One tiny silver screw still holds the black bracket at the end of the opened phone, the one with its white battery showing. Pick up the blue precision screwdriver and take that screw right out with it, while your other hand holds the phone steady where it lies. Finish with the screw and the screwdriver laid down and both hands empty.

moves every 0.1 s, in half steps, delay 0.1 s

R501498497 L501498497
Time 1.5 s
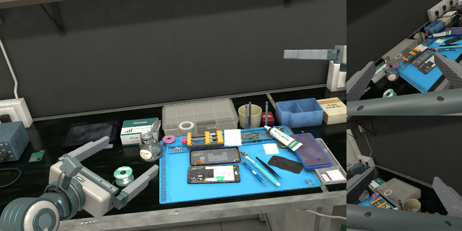C532 R582601486422513561561535571128e695644416 L466614399547523585581528448128e441663287

R501492497 L501494497
R501482497e499484503 L501484497e500486500
R499466496e499468503 L499468496e502470499
R499450496e499452503 L499452496e500454500
R500438496e500442506 L500440496e497444503
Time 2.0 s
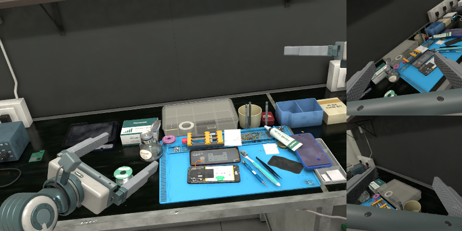C532 R582596486422513561561535571128e695639416 L466609399547523585581528448128e441658287

R501436497e500442506 L501438497e496444506
R501442497e500444504 L501442497e497446503
R499448498e499448503 L499446498e501450502
R500446496e499448503 L499446498e500448500
R500446496e500448500 L500448496e500450500
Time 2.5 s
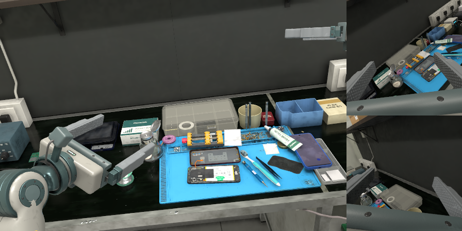C532 R582583486422514561561535571128e695627417 L466596399547523585581528448128e440646288

R500448496e500448500 L500448496e500450500
R501448497e500450500 L500448496e503452501
R501446497e498448501 L499448498e503450501
R501452497e499450498 L499454498e504452499
R499464496e500460496 L501466497e505462496
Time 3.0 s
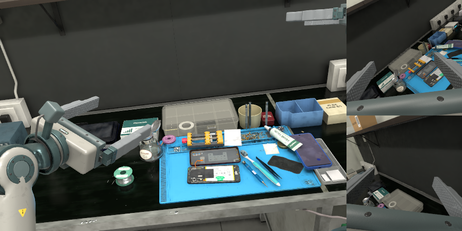C532 R582572486422513561561535571128e695616417 L466585399547523585581528448128e440635287

Re500476496
L501492497
R501496497
hold
hold
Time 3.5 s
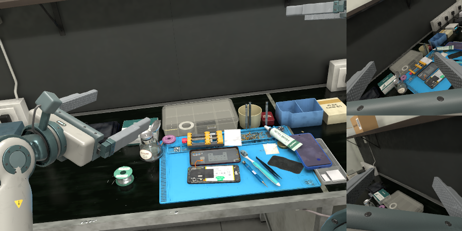C532 R582570486422513561561535571128e695613416 L466583399547523585581528448128e441632287

hold
L508504499497498499497
R499498496500500500497 L518514504495494498487
R497500497 L544536514486484497500
R492506495497496499485 L566558522477476496486
R478520491493492494500 L590576530471468496500e521522539
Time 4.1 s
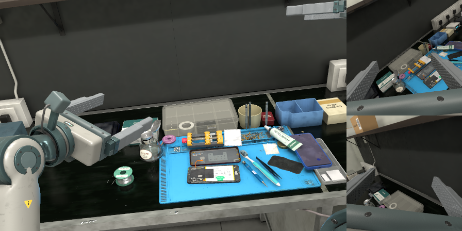C532 R581571486422514561561535571112e695613416 L470588401543527586584524451102e442634288

R462536491489486489481 L602588534467464493487e532528567
R446552488486482486500 L608592537465460492500e544532595
R435564486482478485480 L607594535465460492486e557528613
R431568481480476482500 L609592534463460492500
R432570478478474482477 L608594532463460492487
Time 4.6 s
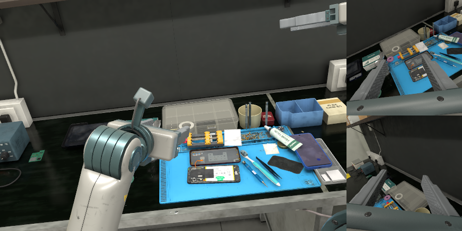C532 R571581484417526549555537575071e694605423 L493608409520548585596509472074e452641307

R435572475478474481500 L610592532463460492500e575500632
R438572472478472481482 L611592529463460492487e551468626
R445566472480474480500 L611592529463460492500e532436625
R452558473480476482496 L610594527463460492486e530418627
R464542479486484486500 L612596526463460492500e544412629
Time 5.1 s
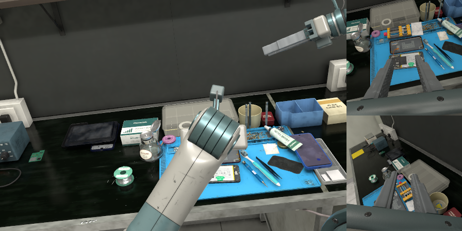C532 R557597480414545526546543578026e690591433 L518629417499570572600500501035e464634335

R477524485491490493500 L612596526461460493488e560410627
R490510491497494497500 L610594525463462492500e570412619
L602590526466464494496e573416605
L579584524474472493500e559428578
R499496496500500500500 L553572523481480494500e542440555
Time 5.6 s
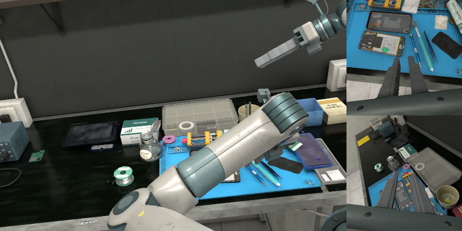C532 R554602478415550517542545579026e688587436 L542650423484586548595500531018e479615360

L525552516490488495500e518458530
L510532509e504472516
L503514503
hold
hold
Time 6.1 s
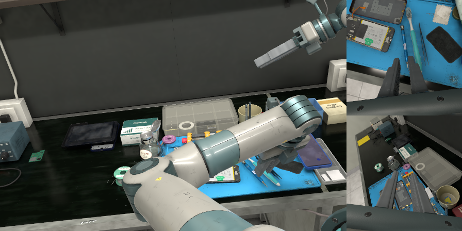C532 R553602478415550517543545579026e688587437 L546660427483590541593501538018e481609364

hold
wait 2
R500496494 L500496496
hold
R500494494
R500496496
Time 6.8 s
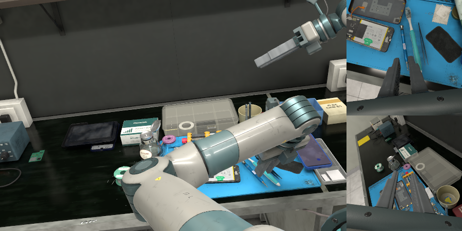C532 R553602477415550517543545578026e688587436 L546660427483590541593500537018e481609364

hold
hold
L499504503
L498512507499500498500
L497528514
L495538521
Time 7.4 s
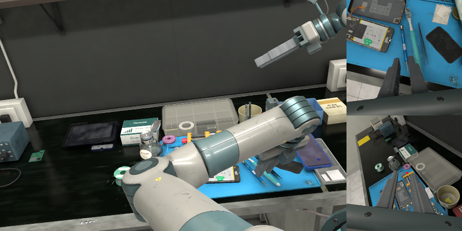C532 R553601477415550517543545579026e688587436 L546661428484590541593500537018e481610364

L493542522
L494536519
L496526512
L498516505
hold
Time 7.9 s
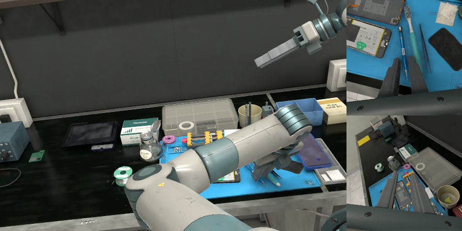C532 R553601477415550517543545578026e688587436 L545669432484590540593500538018e482613363

L499502498
L499500498500498500500
hold
hold
hold
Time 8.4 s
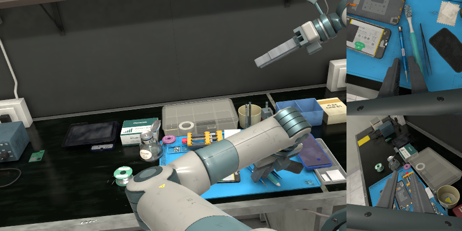C532 R553601477415550517543545578026e688587436 L545670432484590540592500538018e482614363

hold
Re494514502
Re491522503
Re490532502
Re490534502
Re488534502
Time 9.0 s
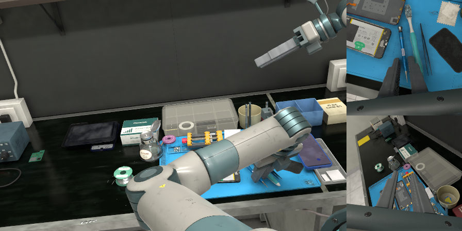C532 R553601477415550517543545579026e687592437 L545670432484590540592500538018e482613363

Re486534503
Re484536504
Re482544503
Re480544503
Re477550502
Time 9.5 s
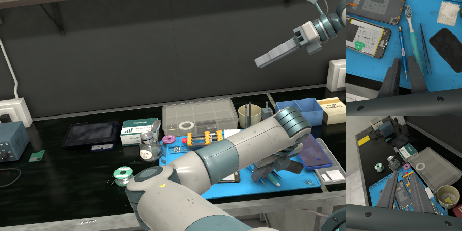C532 R553601477415550517543545578026e683601437 L545670432484590540592500538018e482613363

Re478540504
hold
hold
hold
L501496497500500500482
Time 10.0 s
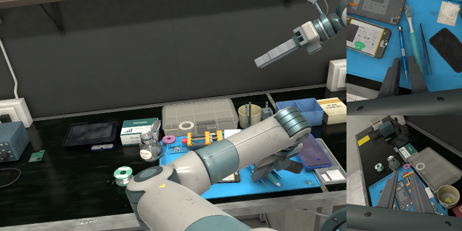C532 R553601477415550517543545578026e681606437 L545670432484590540592500538018e482614363

hold
L499498498
hold
hold
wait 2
R498506494499498498500 L501492497
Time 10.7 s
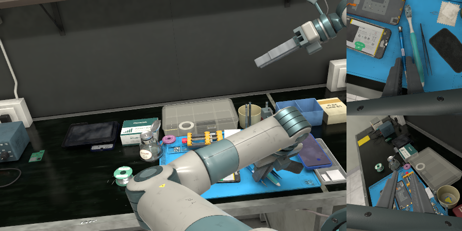C532 R553601477415550517543545578026e681606437 L545670432484590540592500538009e482614363

R497518493497496497500 L501486497
R491550486491492493500 L499472498504504499500
R485586478483488489500 L497458499506510500500
R479610467475480484500 L493450503515520499500
R479620461468474478500e478470532 L489450506525530497500
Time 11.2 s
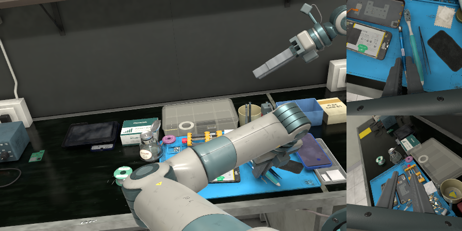C532 R551615474417556506540550577026e680605439 L545664433486589544594498533009e479611363

R484600457467472476500 L487458505529536498500
R491570459467474476500e453488541 L488468502531538497500
R496542461468476478500e439526536 L491472503529536498500
R498522460467474476500e419560535 L492474501529536498500
R503504456462470473500e393578538 L492472501533542498500
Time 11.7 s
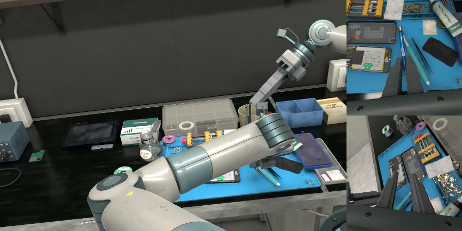C532 R548631466430567475535562570026e670606446 L542657434503577564600492505009e464609353

R506484453459464470500e378566544 L490468502537548497500
R509476450457462469500e383534546 L485464501542552497500
R511474449459464470500e396508543 L485462499545556496500
R505488449469472475500e425504528 L488464496544554497500e433514406
R496508450479482484500 L492466495539550496500e451524414
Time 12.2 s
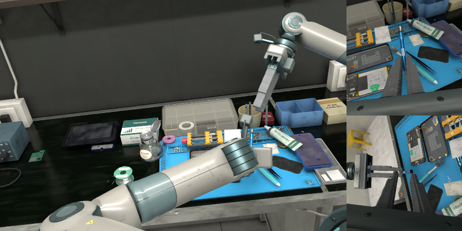C532 R550628456455566439533575557026e648613455 L539650435532554578593495465009e448610335

R492518460 L494472496531538497500e469526435
R492516473 L495478498520524497500e482518458
R494510485499498498500 L497488497512512498500e492510479
R497504491
R498500494500500500500
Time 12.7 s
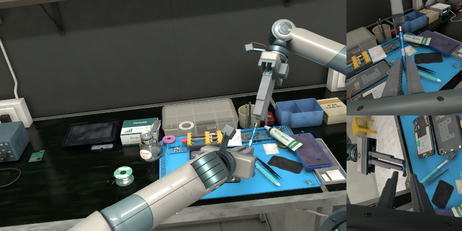C532 R548631450461564434533576555026e644616455 L538646435547542577585500448009e443614325

hold
hold
R498502494
R496506489500502500496
R487518477
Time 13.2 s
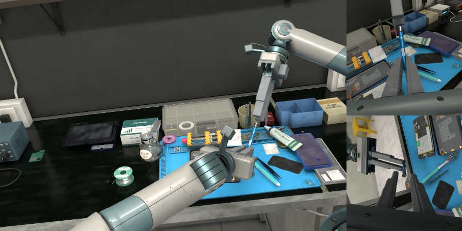C532 R548632450460564435533577555022e645616455 L538646435548542577585500448009e443614325

R483528466501502502500
R475536456501502502500
R474542452
R472540455
R476536460
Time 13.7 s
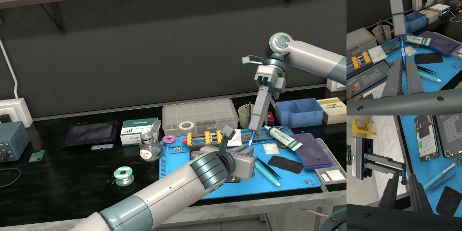C532 R542640442459564435533577555022e644622452 L538646434548542577585500448009e443614325

R482524470
R490514480
hold
hold
hold
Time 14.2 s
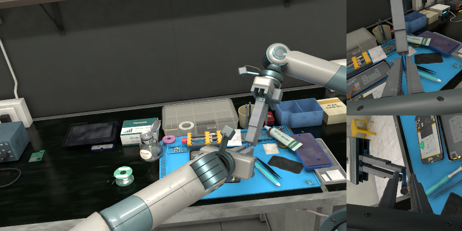C532 R540643438459564435533577555022e643625451 L538646435547542577585500448009e443614325

R499498498500500500478
hold
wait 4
L501498497500500500515
hold
hold
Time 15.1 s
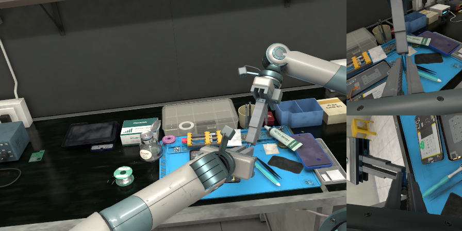C532 R540643438459564435533577555010e643625451 L538646435547542577585500448022e443614325

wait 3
L498496494
L497494491e497504493
R501498497501502497500 L486492484498498501500e496508482
R499498498502506493500 L469494480494494502500e488504474
R497498497499518479500 L444508487487486505500
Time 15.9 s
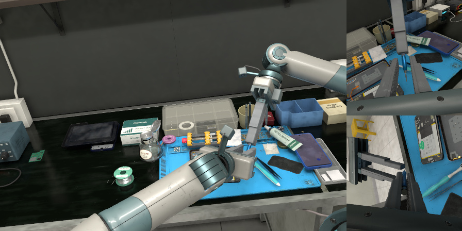C532 R540644438459564435534577554010e643624451 L537645433547543577586500448024e442614323

R493498498496536461500 L419528505476474509500
R491498499495554442500 L398546525466464511500e494460524
R490498502495568429500 L387562540458458514500e503452544
R489500500495578425500 L385566545458456514492e512452555
R489500500498586426500 L392562542460458513500
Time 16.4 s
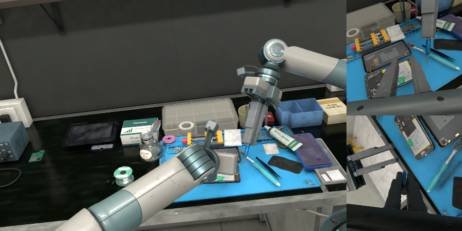C532 R538644438465577446575557533010e639618456 L517654437526562574595497469024e442607327

R489502498501592429500 L410550534466464513500
R488502496505596434500 L436532522476474509500
R488502496507598440500 L464518511485484506500
R486504497509600445500 L482508504
R486506497513602448500 L494502500
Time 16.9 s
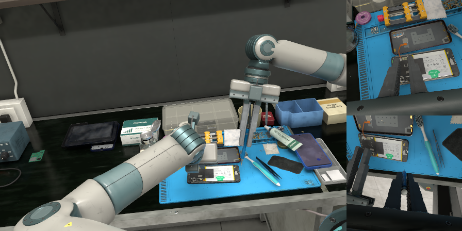C532 R536645438479592468594511469010e628613461 L501663444506577563600499491016e445603335

R485508495517604453500
R485508495519606459500e425478515
R485508495522602466500e436446524
R490508495522594473500e444422527
R492506496518570480500e457430522
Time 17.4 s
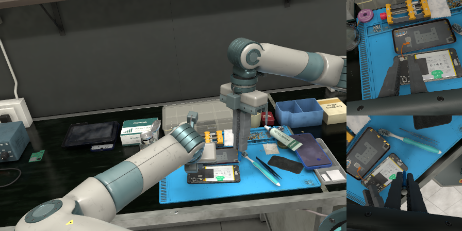C532 R532647438495599492545495411010e612606465 L501664444506578563600500491016e445603335

R497502497511546489500e473446514
R499500496505524496500
hold
hold
hold
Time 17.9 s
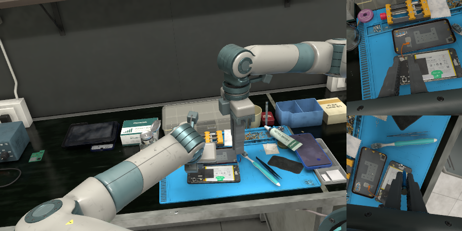C532 R532648437500600499519499402010e609599467 L501664444506578563600500491016e445603335

hold
R499506498502546499500 L499504498
R499514498502592499500 L499512498
R501520497502624499500 L499520498
R501518497502630499500 L501522497
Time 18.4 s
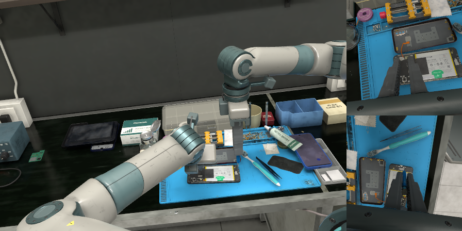C532 R532650437500600500476500403010e609601466 L501666444506578563600500491016e445604335

R501512497502632499500e496518495 L501518497
R499506496500626500500e496516495 L501512497
R499500496500590500500 L499504496501498502500
hold
hold
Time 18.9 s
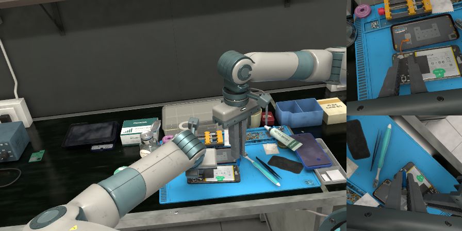C532 R532652437500600500414500448010e609604465 L501668444505577563600500492016e446606335

R499500498500504500500
hold
hold
hold
hold
R501502497e501494502
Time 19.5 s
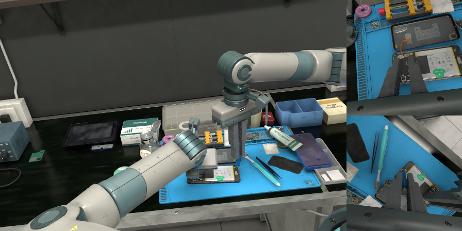C532 R531653437500600499413500450010e609605465 L501668444505577563600500492016e446606335

R503506497503500501500e503488503
R501508497e504484505
R501506497501492502500e506486504
R501504497500456500500e504486505
R501502497500414500500
